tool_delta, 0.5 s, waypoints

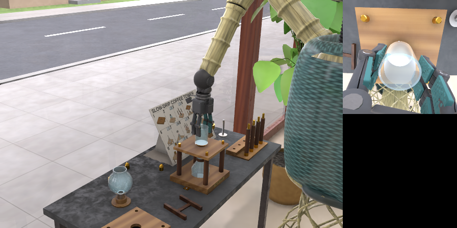R 141 673 1553, 0 100 0, 78 0 63, 55. Base. Camera 919, 0 36 93, 100 -1 0

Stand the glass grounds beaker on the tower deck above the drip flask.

R501500512500500500491 B500500500
